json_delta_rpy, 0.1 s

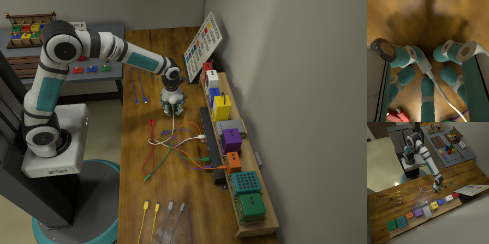R 566 182 18, 3 2 -100, -3 -100 -2, 34, tips 0 -25 146, 23 -8 147, 15 20 147, -15 20 147, -23 -8 147. Base. Camera 507 -608 906, 9 62 -78, 99 -13 1

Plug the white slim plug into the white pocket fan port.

{"arm": {"grip": 0.22}}
